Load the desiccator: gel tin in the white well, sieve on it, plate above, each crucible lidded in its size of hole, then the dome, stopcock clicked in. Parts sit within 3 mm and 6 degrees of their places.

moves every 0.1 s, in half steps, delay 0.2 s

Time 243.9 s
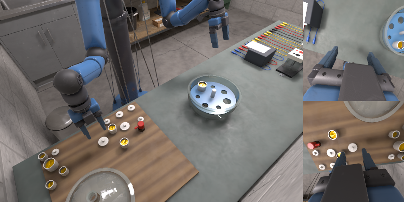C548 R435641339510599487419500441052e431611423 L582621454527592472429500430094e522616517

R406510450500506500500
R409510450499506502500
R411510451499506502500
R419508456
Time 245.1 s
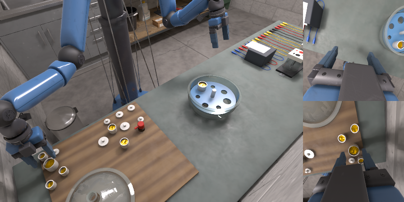C548 R395646317509599486415500447052e413597401 L582621454527592472429500430094e522616517

hold
R500514500
R500530500
R500540500
R499540502
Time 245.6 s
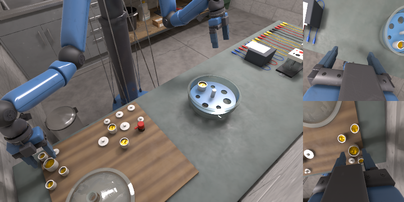C548 R395647317509599486415500447052e413597401 L582621454527592472429500430094e522616517

R499530502
R500518500
R500508500
hold
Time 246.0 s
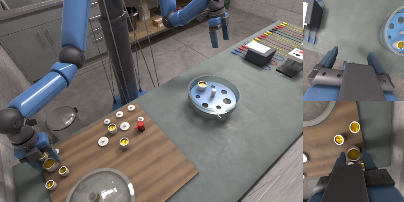C548 R395655317509599486415500447052e413597402 L582621454527592472429500430094e522616517

hold
R500498500500502500483
hold
hold
hold
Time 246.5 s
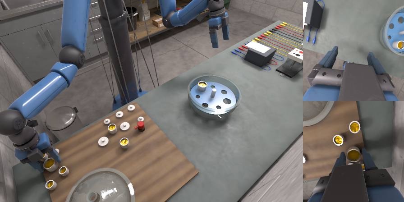C548 R395656317509599486415500448052e413598402 L582621454527592472429500430094e522616517

hold
hold
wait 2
R502478501
R506456501
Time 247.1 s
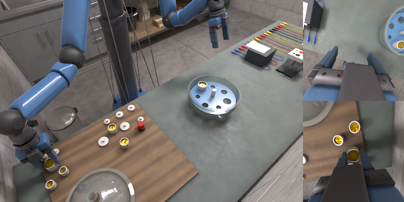C548 R395656317509599486415500448041e413598402 L582621454527592472429500430094e522616517

R527438509
R551430519500498500500
R572436527
R588450532501498498500
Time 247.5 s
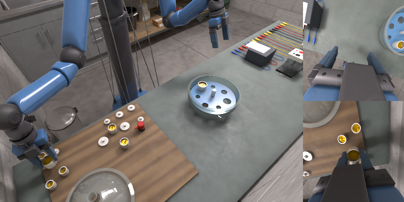C548 R397648318508599486415500448041e415599403 L582621454527592472429500430094e522616517

R598466536501498498500
R600474535
R600480535501498498500
R600484535501496498500
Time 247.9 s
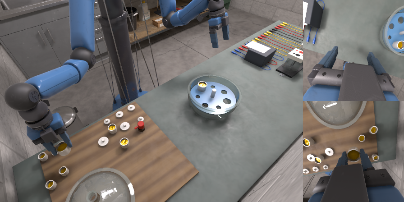C548 R415637324509599485415499447041e422603408 L582621454527592472429500430094e522616517

R602488536
R604490537500498500500
R604492537500498500500
R602492536501498498500
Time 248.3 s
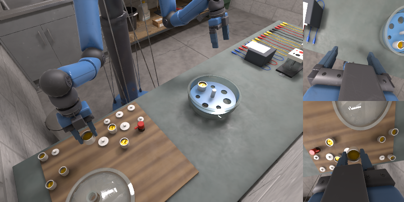C548 R437633332509599486416500445041e431607414 L582621454527592472429500430094e522616517

R600492535501498498500
R600492535498496499500
R602492536
R602494536
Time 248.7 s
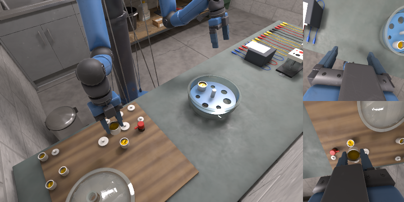C548 R460631340509599486417500444041e439609418 L582621454527592472429500430094e522616517

R602492536501498498500
R602492536
R602492536501498498500
R600492535502496501500
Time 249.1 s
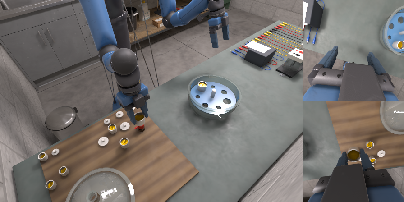C548 R483630348510598485418499443041e447609421 L582621454527592472429500430094e522616517

R600492535
R602492536501498498500
R602492536
R600490535501498498500
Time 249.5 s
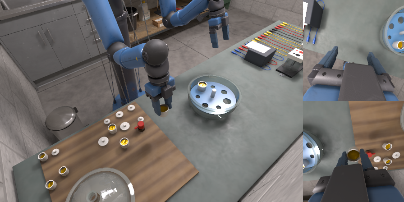C548 R505628355509599486419499441041e457606421 L582621454527592472429500430094e522616517

R599490537500496500500
R601492538
R602492536
R600490535499498497500
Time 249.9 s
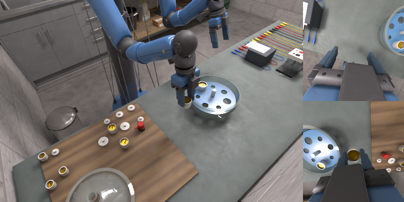C548 R528627363509599487420500440041e469601421 L582621454527592472429500430094e522616517

R600490535
R600492535501498498500
R599496537500496500500
R596502535
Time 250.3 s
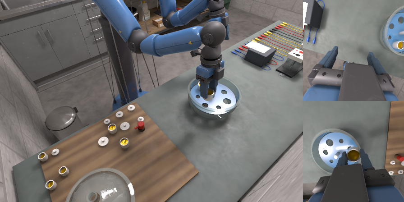C548 R550625371510599486421500439041e482594422 L582621454527592472429500430094e522616517

R581514528
R560522520
R532524512499498497500
R512520503
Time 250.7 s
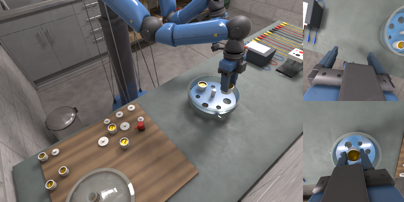C548 R571626379510599487422499438041e495581423 L582622454527592472429500430094e522616517

R503512499
hold
hold
hold
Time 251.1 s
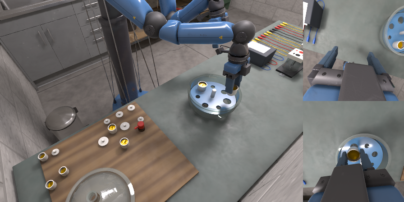C548 R575631380511598486422500437041e498579424 L582621454527592472429500430094e522616517

hold
R498516499
R498534499
R498544499
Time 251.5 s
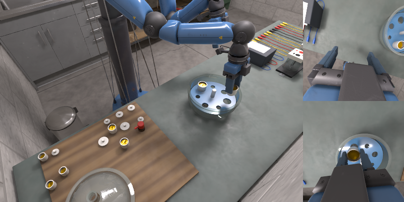C548 R576631380511598486422500437041e498579424 L582622454527592472429500430094e522616517

R500544500
R499540502
R499532502
R500520500
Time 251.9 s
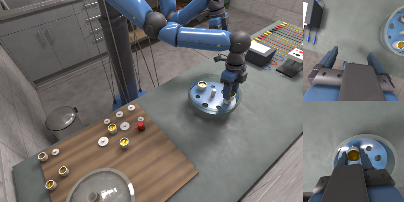C548 R575641380511599487422500437041e497579424 L582621454527592472429500430094e522616517

R500510500
R500504500
hold
hold
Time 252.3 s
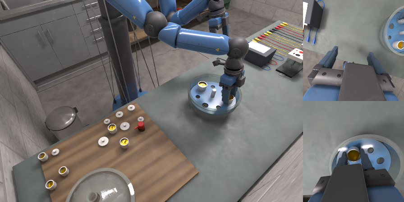C548 R575645380511598486422500437041e498578423 L582621454527592472429500430094e522616517

R500502500500500500510
R499502502500500500507
hold
R500500500
R501494498
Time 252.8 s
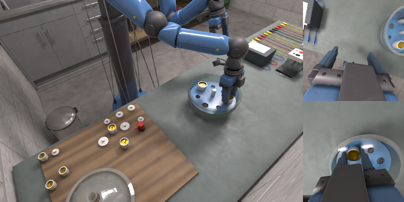C548 R575645380511598487422500437049e498578423 L582621454527592472429500430094e522616517

R500478500
R496458500
R478438494500502500500
R456432483502506501500
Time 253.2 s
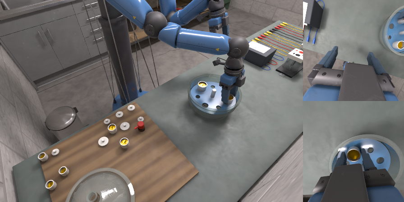C548 R575643380511598486422500437048e498579424 L582622454527592472429500430094e522616517

R429452474502508501500
R409478466500510500497
R398498460500510500500
R398506460502510501500
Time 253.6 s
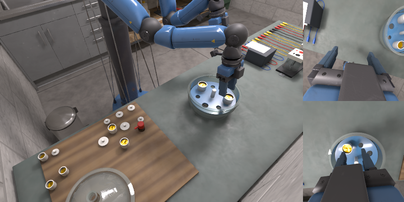C548 R567631377511598486420500440048e491586423 L582622454527592472429500430094e522616517

R397514461501512503500
R399518462499512502500
R399518462499510502500
R399518462502510501500
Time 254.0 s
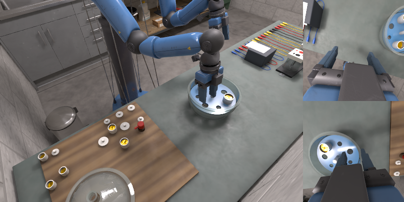C548 R544631368510598486416501446045e477597422 L582621454527592472428500430094e522616517

R399520462502512501500
R400520461499512502500
R400518461499510502500
R400518461500510500500
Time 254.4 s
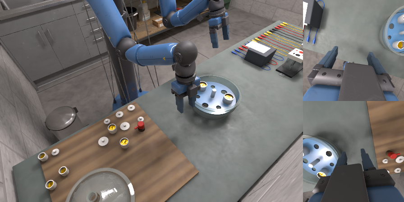C548 R522635360508599485411501453045e465604422 L582621454527592472428500430094e522616517

R401518463500512500500
R401518463499512502500
R401518463499510502500
R402518462500510500500
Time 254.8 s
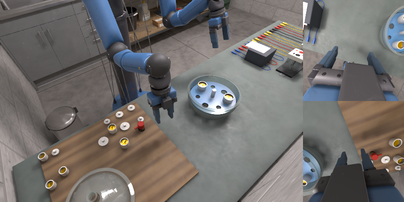C548 R500640351507599485408501461045e454608423 L582621454527592472428500430094e522616517

R403518463500510500500
R405518464499510502500
R418514469499510502500
R435512477500508500500
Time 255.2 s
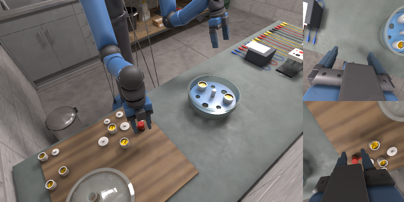C548 R479644343506599484405501468045e445610422 L582621454527592472428500430094e522616517

R455508485500506500500
R473504491
R487502494
R497500498
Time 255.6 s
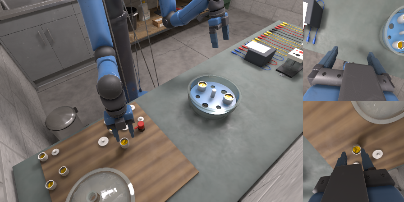C548 R464647338505599484403501474045e440610421 L582621454527592472429500430094e522616517

hold
hold
hold
R500514500
R500532500
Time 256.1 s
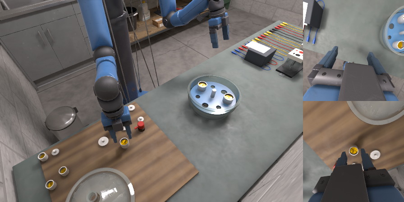C548 R462647337505599484403500474045e440610421 L582621454527592472429500430094e522616517

R500540500
R500540500
R500530500
R500518500
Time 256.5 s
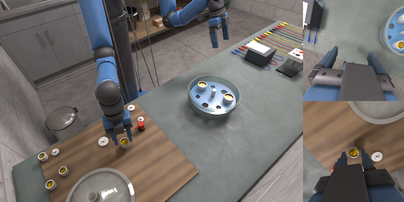C548 R462652337505599484403500474045e440611422 L582621454527592472429500430094e522616517

hold
hold
R500500500500500500483
hold
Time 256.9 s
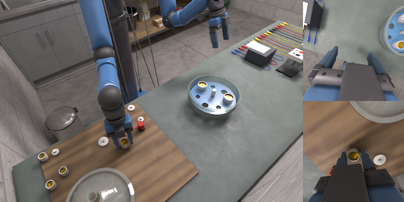C548 R462657337505599484403500474045e439611423 L582621454527592472429500430094e522616517

hold
hold
hold
hold
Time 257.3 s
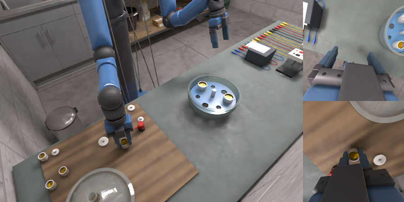C548 R462657337505599484403500474034e439611423 L582621454527592472429500430094e522616517

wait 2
R503478502
R510456506500502500500
R535444516500506500500
R562442528500508500500
R582448535502512501500
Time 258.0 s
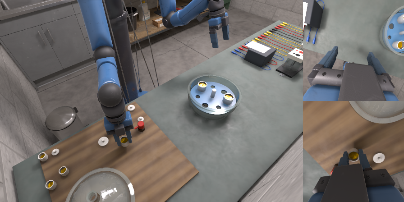C548 R463653337505599483403500475034e440611423 L582621454527592472429500430094e522616517

R590460540502514501500
R595466541500512500500
R595468541500512500500
R594468542500514500500
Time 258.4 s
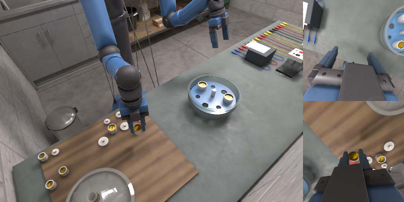C548 R480642345503599483401500483034e446610423 L582621454527592472429500430094e522616517

R594470542501514498500
R596470542501514498500
R595470543500514500500
R594470542500512500500
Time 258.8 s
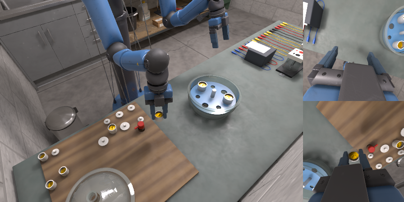C548 R501635354501599483400500493034e456608423 L582621454527592472429500430094e522616517

R594468542501512498500
R595470543501514498500
R596474542500514500500
R596482542500512500500
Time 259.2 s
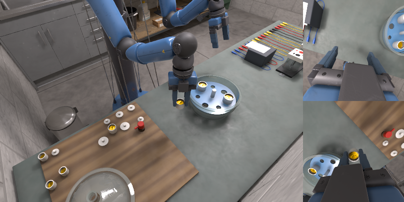C548 R522628363499599483400500504034e468602422 L582621454527592472429500430094e522616517

R590494540501512498500
R572516532499510497500
R551532524498508499500
R525532513
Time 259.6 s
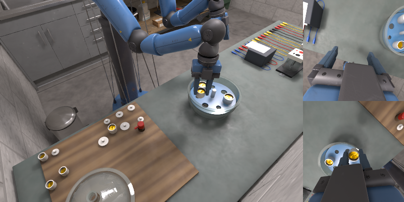C548 R542625372497599484401499514034e482594423 L582621454527592472429500430094e522616517

R509524505
R500514500501500498500
hold
hold
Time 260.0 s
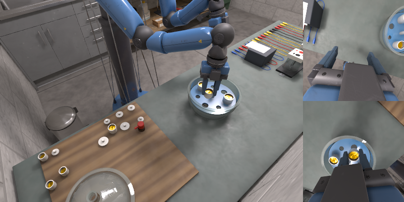C548 R550631376497598483402500518034e485593425 L582622454527592472429500430094e522616517

hold
hold
R500516500
R498534499
R498544499
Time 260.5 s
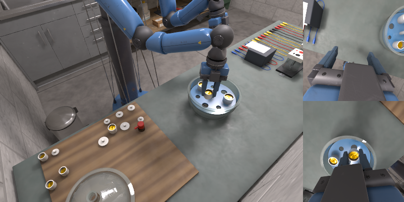C548 R550632376497599483402500518034e485593425 L582622454527592472429500430094e522616517

R500546500
R500540500
R499532502
R499520502
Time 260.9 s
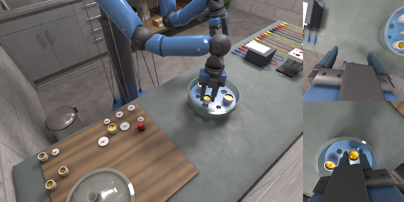C548 R550641375497599484402500518034e484594425 L582621454527592472429500430094e522616517

R500512500
R500506500
hold
hold
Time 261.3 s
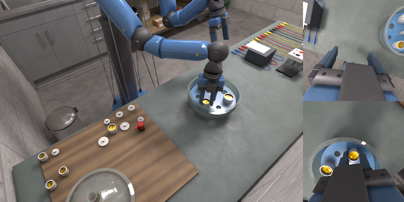C548 R550646375497599483402500518034e483595426 L582621454527592472429500430094e522616517

R500500500500500500510
R500500500500500500507
hold
hold
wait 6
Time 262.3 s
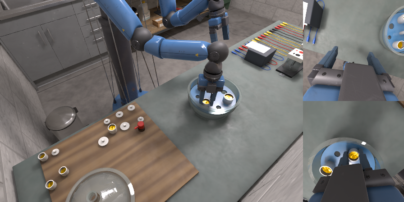C548 R550646375497599483402500518037e483595426 L582621454527592472429500430094e522616517

R499488502
R499466502
R496440500
R489414496498498496500
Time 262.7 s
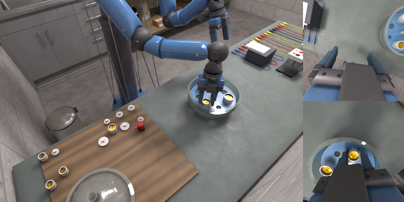C548 R550645375497599483402500518041e483595426 L582622454527592472429500430094e522616517

R466412491494496494500
R434428486494494494500
R409452480494492494504
R396476475492490493500
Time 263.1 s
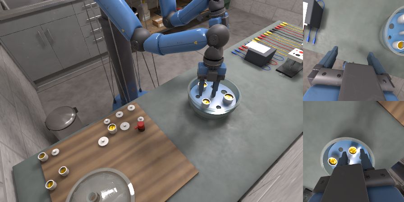C548 R546629374500598481401503516041e481596426 L582622454527592472429500430094e522616517

R392498474493490496500
R391510476494490499500
R391518476496490502500
R391524479497490505500
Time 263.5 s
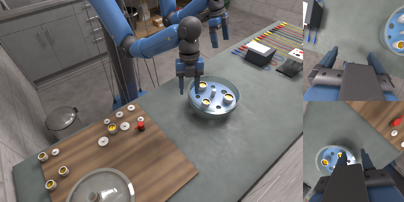C548 R525623370507597476401509509045e467605427 L582621454527592472428500430094e522616517

R391528479500490507500
R393530480502490508500
R393530480505490508500
R393530480506492509500
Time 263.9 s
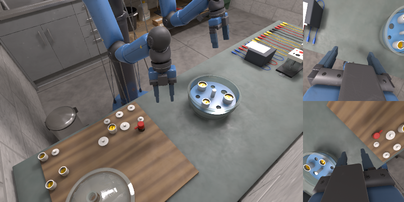C548 R501627365507597475400507501045e453612431 L582621454527592472428500430094e522616517

R393532480506492509500
R393532480509490508500
R395530481509490505500
R397532480503490502500
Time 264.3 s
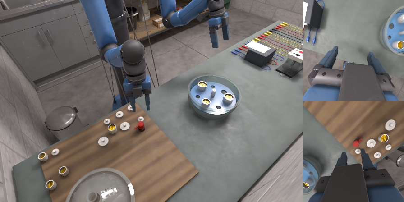C548 R478634360503598480400502494045e443614434 L582621454527592472428500430094e522616517

R406532481499492502500
R422532486499494502500
R445530490499494502500
R471524494
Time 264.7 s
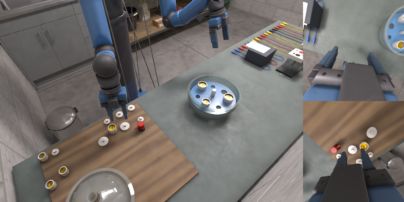C548 R456641356503599483401500486045e436616436 L582621454527592472428500430094e522616517

R488516497
hold
hold
hold
